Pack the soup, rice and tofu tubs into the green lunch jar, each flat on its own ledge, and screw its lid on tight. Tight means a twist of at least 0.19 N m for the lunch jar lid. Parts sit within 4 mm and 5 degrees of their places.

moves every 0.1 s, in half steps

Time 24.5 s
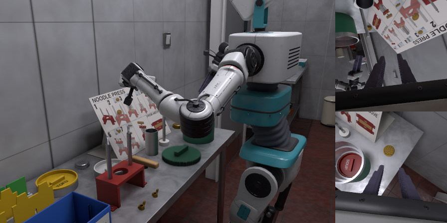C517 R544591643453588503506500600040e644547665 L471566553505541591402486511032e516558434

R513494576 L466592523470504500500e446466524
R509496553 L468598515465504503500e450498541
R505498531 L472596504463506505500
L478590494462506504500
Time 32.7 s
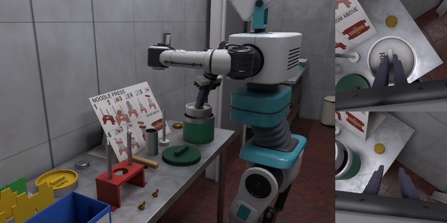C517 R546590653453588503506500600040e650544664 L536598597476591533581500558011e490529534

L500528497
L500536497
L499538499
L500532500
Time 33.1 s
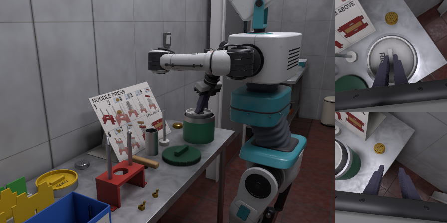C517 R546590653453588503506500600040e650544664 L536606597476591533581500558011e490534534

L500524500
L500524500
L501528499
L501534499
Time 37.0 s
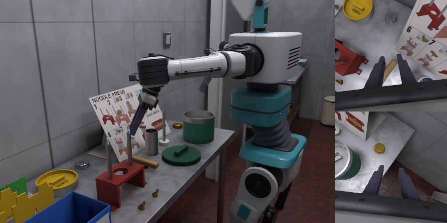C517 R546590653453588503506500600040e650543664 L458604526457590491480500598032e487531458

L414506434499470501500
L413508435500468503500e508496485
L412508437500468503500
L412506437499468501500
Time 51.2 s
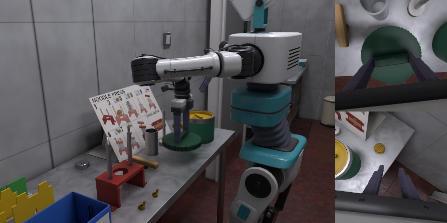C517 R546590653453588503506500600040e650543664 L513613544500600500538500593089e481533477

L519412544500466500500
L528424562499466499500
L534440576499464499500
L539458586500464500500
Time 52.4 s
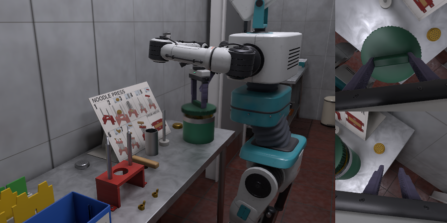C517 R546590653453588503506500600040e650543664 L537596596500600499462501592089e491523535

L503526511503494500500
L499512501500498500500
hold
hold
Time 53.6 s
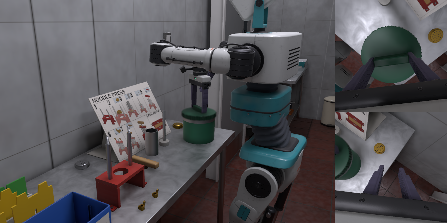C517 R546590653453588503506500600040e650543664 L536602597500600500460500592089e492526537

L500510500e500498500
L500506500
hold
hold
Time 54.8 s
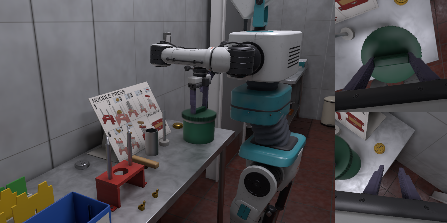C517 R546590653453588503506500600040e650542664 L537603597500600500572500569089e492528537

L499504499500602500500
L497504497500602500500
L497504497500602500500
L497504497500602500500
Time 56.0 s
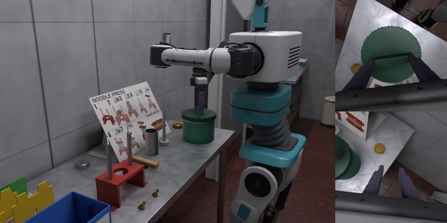C517 R546590653453588503506500600040e650543664 L537603597500600500500500400089e492528537

Re501500501 L497504497500602500500e499498499
L497504497500602500500
L497504497500602500500
L497504497500598500500
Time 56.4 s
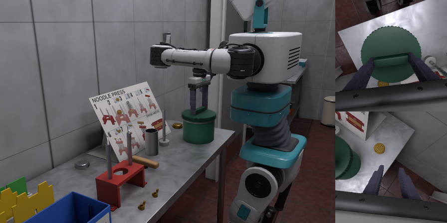C517 R546590653453588503506500600040e650543664 L537604597500600500430500429089e492529537

L499504499500582500500e500500500
L499502499500560500500
L499502499500534500500
hold
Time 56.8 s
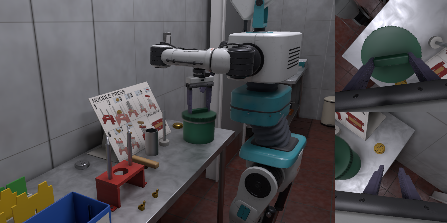C517 R546590653453588503506500600040e650542664 L537604597500600500408500460089e492529537

hold
L500500500
hold
hold
hold
L500500500500500500515
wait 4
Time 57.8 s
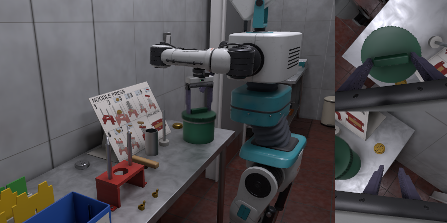C517 R546590653453588503506500600040e650542664 L537604597500600500408500460104e492529537

hold
L500500500500498500500
L500500500500480500500
L499500499500458500500
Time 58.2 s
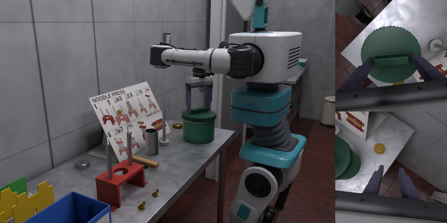C517 R546590653453588503506500600040e650542664 L537604597500600500413500450104e492529537

L499500499500432500500
L499502499500410500500
L500502500500400500500e500500500
L500500500500398500500
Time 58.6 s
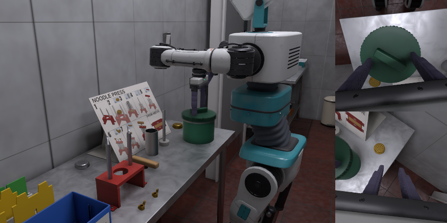C517 R546590653453588503506500600040e650542664 L536604597500600500464500407104e492529537

L500500500500400500500
L500500500500400500500e501496499
L499500501500398500500
L500500500500398500500
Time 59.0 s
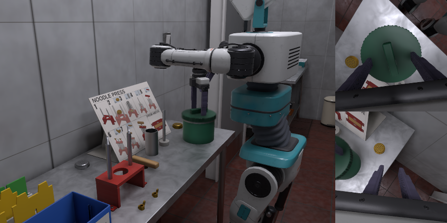C517 R546590653453588503506500600040e650542664 L536604597500600500540500408104e492529536

L500500500500398500500
L500500500500398500500e501498501
L500500500500400500500
L500500500500400500500
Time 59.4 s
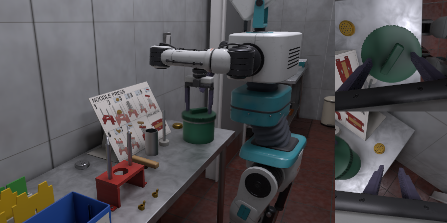C517 R546590653453588503506500600040e650542664 L536604597500600500593500462104e492529536

L500500500499398499500e501496501
L500500500499398499500
L500500500500400500500
L500500500500400500500
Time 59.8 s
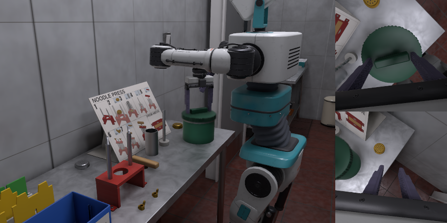C517 R546590653453588503506500600040e650542664 L536604597500600500592500538104e492529537

L500500500500398500500e500500500
L500500500500398500500
L500500500500398500500
L500500500501398499500e499500499
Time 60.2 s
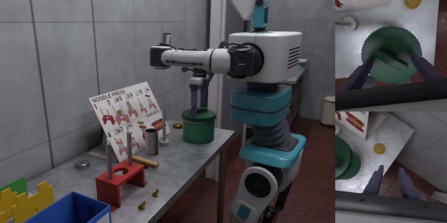C517 R546590653453588503506500600040e650542664 L536604597500600500538500592104e492529537

L500500500501400499500
L500500500500400500500
L500500500500414500500e500498503
L500500500500434500500
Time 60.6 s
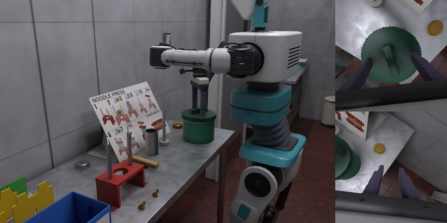C517 R546590653453588503506500600040e651542664 L536604597500600500471500596104e492529536

L500500500500462500500
hold
hold
L500500500500500500460
L501500499500500500460
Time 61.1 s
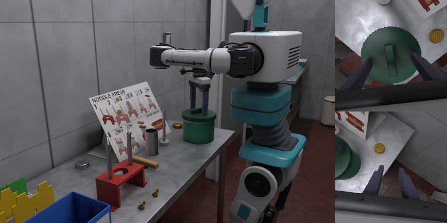C517 R546590653453588503506500600040e651542664 L536604597500600500460500592104e492529537

L500500500500500500460
L500500500500500500460
L500500500500500500460
L500500500500500500460
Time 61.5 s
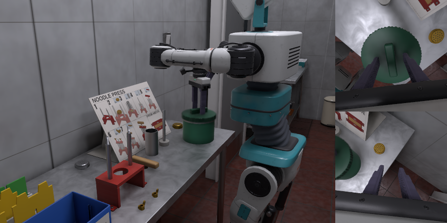C517 R546590653453588503506500600040e651542664 L536604597500600500460500592064e492529537

L500500500500500500460
L500500500500500500466
hold
hold
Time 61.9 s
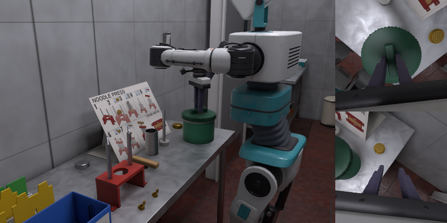C517 R546590653453588503506500600040e651542664 L536604597500600500460500592024e492529537

hold
hold
L500500500500502500500
L500502500500520500500
L500502500500544500500
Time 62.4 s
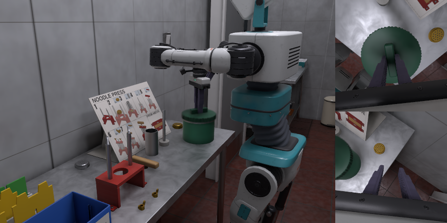C517 R546590653453588503506500600040e651542664 L536604597500600500466500594021e492529537

L500502500500570500500
L501504499500590500500e499498501
L501504499500598500500
L501504499500600500500
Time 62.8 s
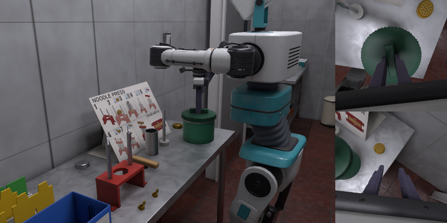C517 R546590653453588503506500600040e650542664 L536604597500600500528500596021e492529537

L500504497500602500500
L500504497500602500500e499498501
L500504497500600500500
L500504497500600500500
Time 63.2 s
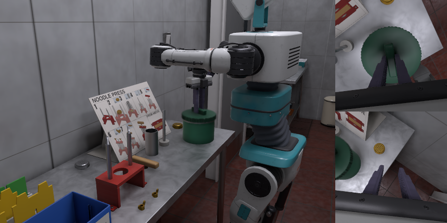C517 R546590653453588503506500600040e651542664 L536604597500600500587500549021e492529537

L498504496500602500500
L498504496500602500500e497498497
L498504496500602500500
L498504496501602501500
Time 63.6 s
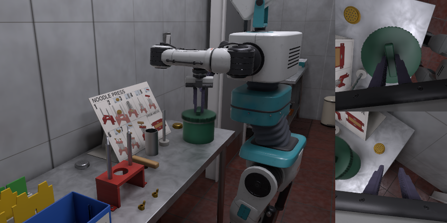C517 R546590653453588503506500600040e651542664 L537604597500600500596500473021e492529537

L497502495501600501500
L496504496501600501500e497498497
L496504496501602501500
L496502496501602501500
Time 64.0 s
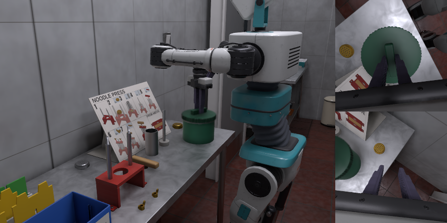C517 R546590653453588503506500600040e651542664 L537604597500600500549500413021e492529537

L494504497500600500500
L494502497500600500500e497498497
L494502497501602501500
L496502499500600500500
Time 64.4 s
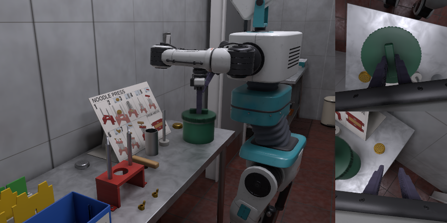C517 R546590653453588503506500600040e651542664 L537604597500600500473500404021e492529537

L496502499500584500500
L494502500501564499500e497498497
L494502500501538499500
L494502500500514500500
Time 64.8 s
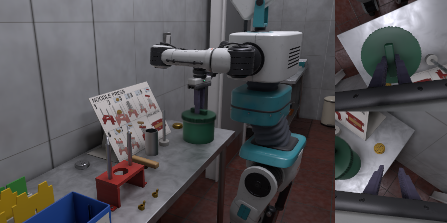C517 R546590653453588503506500600040e651542664 L537605597500600500431500428021e492529537

hold
hold
L496504502500518500500
L496504502500536500500
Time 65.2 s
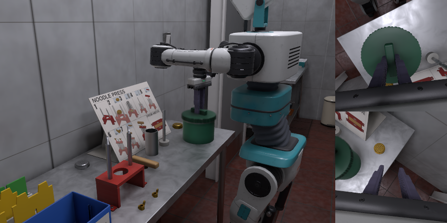C517 R546590653453588503506500600040e650542664 L537605597500600500426500433021e492529537

L496504502500544500500
L496504502501544499500
L496504502501544499500
L496504502500542500500
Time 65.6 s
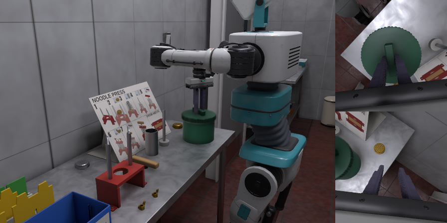C517 R546590653453588503506500600040e650542664 L537605596500600500408500460021e492529537

L496504502500528500500
hold
hold
L500500500500500500500
hold
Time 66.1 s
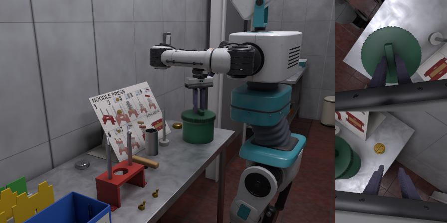C517 R546590653453588503506500600040e651542664 L536605596500600499405500468021e492530537

hold
hold
L500500500500502500523
hold
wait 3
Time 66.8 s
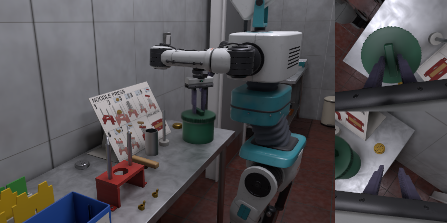C517 R546590653453588503506500600040e650542664 L536605596500600499405500468044e492530537

L500500500500500500500
L500500500500500500500
L500492500500506500500
L501480501503508500500
